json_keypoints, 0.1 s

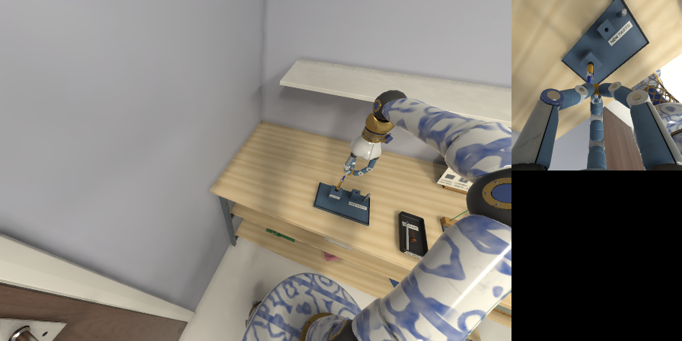R 562 49 196, -1 -1 -100, -96 -30 1, 9, tips 0 -12 146, 10 6 146, -13 7 146. Base. Camera 12 184 694, 61 28 -74, 41 -91 0
{"arm": {"points": [563.1, 50.3, 316.5, 576.0, 53.8, 196.3, 548.3, 45.2, 196.6], "thumb": [0.0, -12.0, 146.1], "index": [9.5, 5.8, 146.5], "middle": [-12.6, 6.9, 145.9]}, "base": [0.0, 0.0, 0.000]}

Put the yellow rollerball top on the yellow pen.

{"arm": {"points": [570.5, 59.5, 311.5, 578.4, 64.5, 191.5, 560.8, 55.0, 191.6], "thumb": [0.0, -4.8, 142.7], "index": [-0.5, -0.2, 140.7], "middle": [-2.5, 1.2, 140.2]}, "base": [0.1, -0.1, 0.000]}
